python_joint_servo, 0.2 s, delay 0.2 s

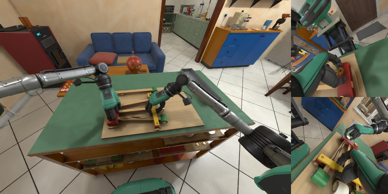R joints 42 42 -36 103 85 -80 -52, 454 -114 53, 0 5 -100, -1 100 5, 18, tips 15 32 123, 23 64 125, 6 64 126, -10 43 56, -22 42 51. L joints 97 29 -104 74 128 -95 -120, 453 110 68, -4 -1 -100, 95 30 -5, 36, tips 15 -21 125, 24 -72 125, 6 -73 125, -10 -40 66, -22 -39 59. Torso joints 231. Base. Head -8 37. Camera 147 -13 484, 70 -11 -71, -14 -99 2
right.servo_j([0.737, 0.728, -0.631, 1.803, 1.485, -1.404, -0.899])
right.gripper.move(0.018)
right.move_thumb(0.015, 0.032, 0.123)
right.move_index(0.023, 0.064, 0.125)
right.move_middle(0.006, 0.064, 0.126)
right.move_ring(-0.010, 0.043, 0.056)
right.move_little(-0.022, 0.042, 0.051)
left.servo_j([1.695, 0.502, -1.815, 1.298, 2.233, -1.664, -2.092])
left.gripper.move(0.036)
left.move_thumb(0.015, -0.021, 0.125)
left.move_index(0.024, -0.072, 0.125)
left.move_middle(0.006, -0.073, 0.125)
left.move_ring(-0.010, -0.040, 0.066)
left.move_little(-0.022, -0.039, 0.059)
torso.move(0.231)
base.move(0.000, 0.000, 0.000)
head.move(-0.142, 0.645)

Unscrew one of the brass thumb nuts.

right.gripper.move(0.003)
right.move_thumb(0.017, 0.043, 0.120)
right.move_index(0.023, 0.058, 0.124)
right.move_middle(0.007, 0.060, 0.124)
right.move_little(-0.021, 0.042, 0.051)
left.servo_j([1.697, 0.499, -1.818, 1.301, 2.228, -1.665, -2.093])
left.gripper.move(0.022)
left.move_thumb(0.015, -0.027, 0.125)
left.move_index(0.024, -0.063, 0.126)
left.move_middle(0.006, -0.062, 0.125)
left.move_little(-0.021, -0.039, 0.058)
